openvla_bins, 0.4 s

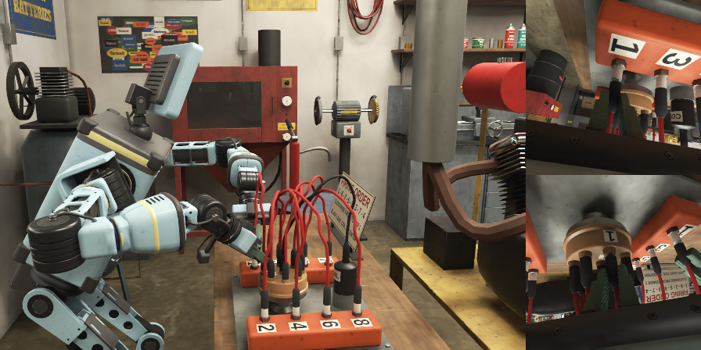R -4 206 1174, 58 59 56, -59 -18 79, 14. L -24 196 1326, 8 83 -55, 100 -3 9, 14. Base. Camera 1407, -1 -98 -22

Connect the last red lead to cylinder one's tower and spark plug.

128 144 131 128 128 128 0 128 144 132 128 128 128 1 128 128 128
